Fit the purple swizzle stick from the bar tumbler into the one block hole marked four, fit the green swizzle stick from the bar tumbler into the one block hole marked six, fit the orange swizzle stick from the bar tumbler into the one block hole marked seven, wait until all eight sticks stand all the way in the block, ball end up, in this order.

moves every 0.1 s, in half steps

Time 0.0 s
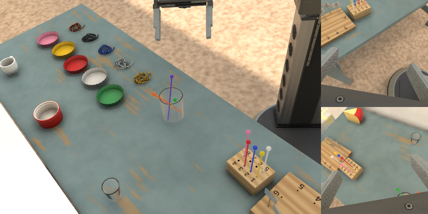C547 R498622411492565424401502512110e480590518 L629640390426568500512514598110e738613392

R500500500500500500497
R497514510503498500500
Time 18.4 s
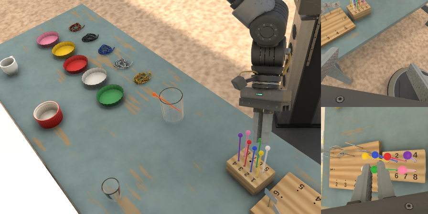C547 R539672367486575435429538559010e505576428 L629640390426568500512514598110e738613392

R500510503
R502508501500500500514
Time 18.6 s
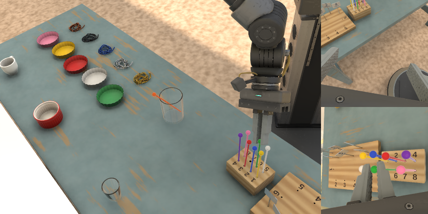C547 R539672367486575435429539559010e504577428 L629640390426568500512514598110e738613392

R502504501500500500506
hold
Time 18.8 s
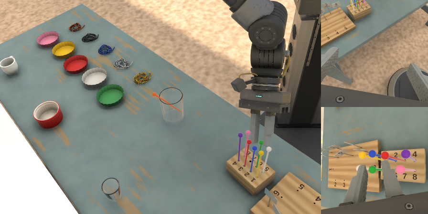C547 R540673367486575435429539559024e504578428 L629640390426568500512514598110e738613392

R500498500
hold
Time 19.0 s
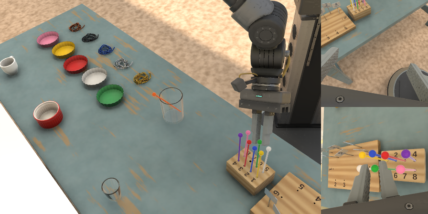C547 R539673367486575435429539559016e504578428 L629640390426568500512514598110e738613392

hold
hold
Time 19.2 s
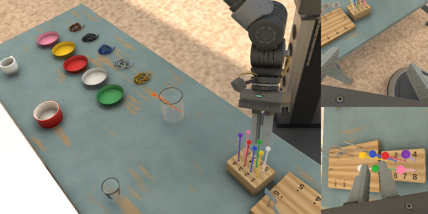C547 R539673367486575435429539559016e504578428 L629640390426568500512514598110e738613392

hold
hold
R502492507
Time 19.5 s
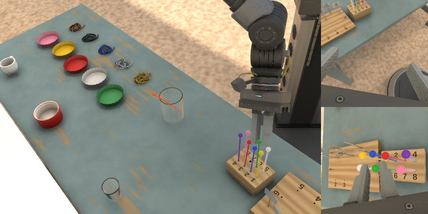C547 R539673367486575435429539559016e504578428 L629640390426568500512514598110e738613392

R502482517
R498466534502500501500
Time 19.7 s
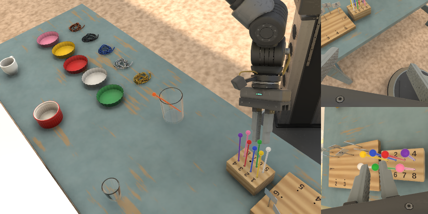C547 R540671368487575435429539559016e504576429 L629640390426568500512514598110e738613392

R486454550506500502504
R464452566513502503500e464462566
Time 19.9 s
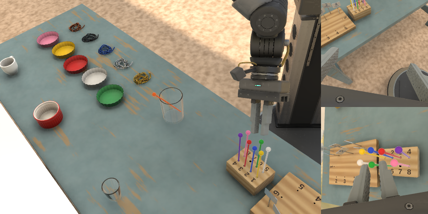C547 R539667373486575436429537559016e504572432 L629640390426568500512513598110e738613392

R439460574520502503510e445474589
R420470577523502503500
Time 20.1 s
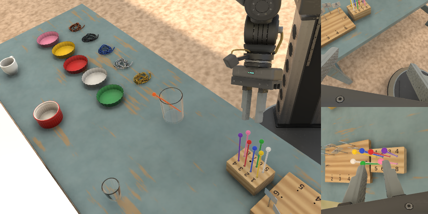C547 R534663380485579441429533562026e498569440 L630640390426567500512514598110e738613392

R410478577525502504506
R408488575525502504500
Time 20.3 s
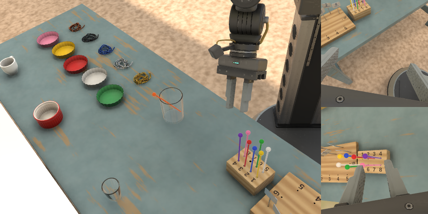C547 R525660388484583447429527565032e492569451 L629640390426568500512514598110e738613392

R406492574526502505507
R406496571528502504500
